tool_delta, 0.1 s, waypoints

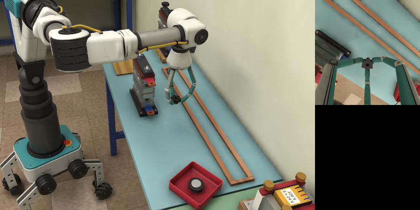R 93 708 947, 0 100 0, 41 0 -91, 31, tips 0 -21 198, 18 11 199, -20 11 199. Camera 828, 2 61 79, 100 -4 0

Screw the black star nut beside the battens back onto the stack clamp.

R481468445500500441486t500518494i476485490m525486490
